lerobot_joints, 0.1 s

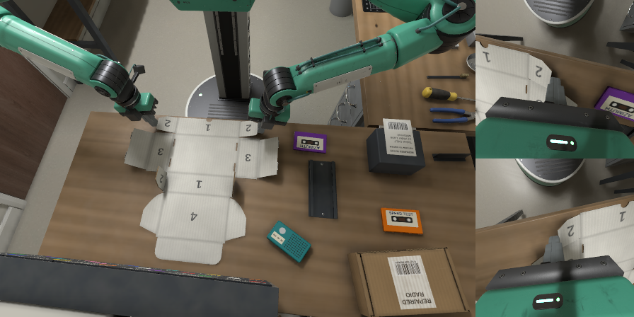R joints 92 50 -116 124 -101 58 -105, 448 -174 31, 1 19 -98, 0 98 19, 0. L joints 80 52 -102 123 76 -67 73, 450 175 31, 1 -19 -98, -1 98 -19, 0. Torso joints 634. Base. Camera 857 179 752, -38 -9 -92, -10 99 -5
{"right_j1.pos": 91.9, "right_j2.pos": 49.6, "right_j3.pos": -116.3, "right_j4.pos": 123.6, "right_j5.pos": -101.0, "right_j6.pos": 57.9, "right_j7.pos": -104.8, "right_grip.pos": 0, "left_j1.pos": 79.7, "left_j2.pos": 52.1, "left_j3.pos": -101.5, "left_j4.pos": 123.4, "left_j5.pos": 76.3, "left_j6.pos": -66.9, "left_j7.pos": 73.3, "left_grip.pos": 0, "t1.pos": 634.5, "forward.pos": 0.0, "left.pos": 0.0, "turn_left.pos": 0.0}

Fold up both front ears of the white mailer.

{"right_j1.pos": 92.5, "right_j2.pos": 49.6, "right_j3.pos": -117.0, "right_j4.pos": 123.5, "right_j5.pos": -100.5, "right_j6.pos": 57.5, "right_j7.pos": -105.2, "right_grip.pos": 0, "left_j1.pos": 79.6, "left_j2.pos": 52.4, "left_j3.pos": -101.5, "left_j4.pos": 123.3, "left_j5.pos": 76.4, "left_j6.pos": -66.9, "left_j7.pos": 72.9, "left_grip.pos": 0, "t1.pos": 633.1, "forward.pos": 0.0, "left.pos": 0.0, "turn_left.pos": 0.0}
